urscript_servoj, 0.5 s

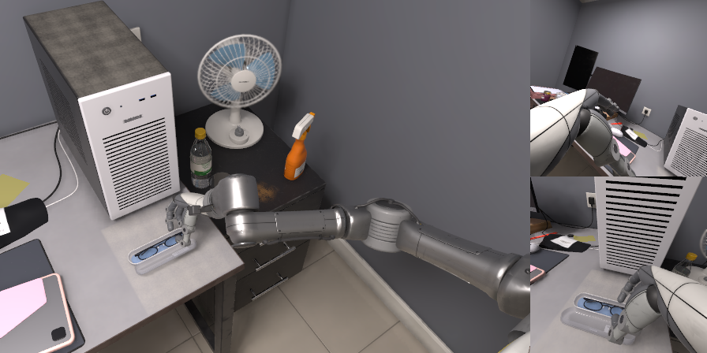R joints 65 12 -55 82 34 -70 87, 728 156 51, -4 47 -88, 100 -6 -8, 13, tips 16 30 122, 18 70 123, 7 47 78, -11 44 70. L joints 170 62 115 144 -62 -77 -117, 409 431 289, 82 -38 -43, -54 -77 -34, 104, tips 9 10 133, 25 -112 135, 7 -113 135, -11 -113 131. Torso joints 557. Camera 158 397 913, 52 -45 -73, -58 -81 9
servoj([1.1262, 0.2166, -0.9595, 1.4225, 0.5985, -1.2290, 1.5103]) # right
rq_move(224) # right
set_thumb([0.016, 0.030, 0.122]) # right
set_index([0.018, 0.070, 0.123]) # right
set_middle([0.007, 0.047, 0.078]) # right
set_ring([-0.011, 0.044, 0.070]) # right
servoj([2.9655, 1.0795, 2.0098, 2.5136, -1.0904, -1.3386, -2.0433]) # left
rq_move(0) # left
set_thumb([0.009, 0.010, 0.133]) # left
set_index([0.025, -0.112, 0.135]) # left
set_middle([0.007, -0.113, 0.135]) # left
set_ring([-0.011, -0.113, 0.131]) # left
set_torso([0.557])

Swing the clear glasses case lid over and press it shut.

servoj([1.1328, 0.2141, -0.9634, 1.4237, 0.6027, -1.2475, 1.5102]) # right
rq_move(204) # right
set_thumb([0.014, 0.023, 0.129]) # right
set_index([0.016, 0.082, 0.132]) # right
set_middle([0.007, 0.047, 0.080]) # right
set_ring([-0.011, 0.044, 0.071]) # right
